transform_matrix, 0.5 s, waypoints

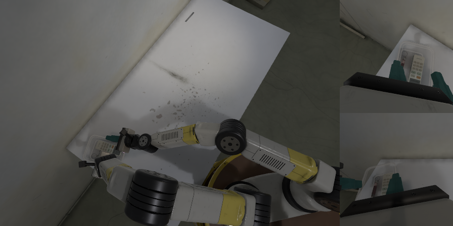R 484 666 74, 36 77 -52, 91 -42 1, 0. L 367 729 74, 18 41 -90, 91 -41 0, 0. Camera 213 405 1071, 33 -7 -94, -19 -98 0
right matrix: 0.215 0.908 0.359 0.484 0.477 -0.418 0.773 0.666 0.852 0.005 -0.523 0.074; gripper: 0.000
left matrix: 0.372 0.910 0.182 0.367 0.815 -0.414 0.405 0.729 0.444 -0.002 -0.896 0.074; gripper: 0.000

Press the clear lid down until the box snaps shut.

right matrix: 0.217 0.909 0.356 0.492 0.484 -0.417 0.769 0.661 0.848 0.005 -0.530 0.081
left matrix: 0.372 0.911 0.179 0.358 0.818 -0.413 0.401 0.733 0.439 -0.003 -0.898 0.082
